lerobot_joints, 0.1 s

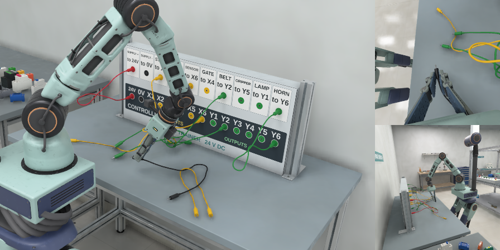R joints 52 35 28 121 12 46 -134, 371 -57 73, -7 49 -87, 99 15 0, 11. Torso joints 348. Base. Camera -715 -863 796, 79 46 -41, 52 -85 6
{"j1.pos": 51.9, "j2.pos": 35.1, "j3.pos": 27.8, "j4.pos": 120.7, "j5.pos": 12.0, "j6.pos": 45.8, "j7.pos": -134.3, "grip.pos": 8, "t1.pos": 347.7, "forward.pos": 0.0, "left.pos": 0.0, "turn_left.pos": 0.0}

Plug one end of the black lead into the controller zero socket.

{"j1.pos": 51.2, "j2.pos": 31.0, "j3.pos": 31.8, "j4.pos": 129.9, "j5.pos": 19.5, "j6.pos": 36.8, "j7.pos": -129.9, "grip.pos": 0, "t1.pos": 347.8, "forward.pos": 0.2, "left.pos": -0.1, "turn_left.pos": 0.0}
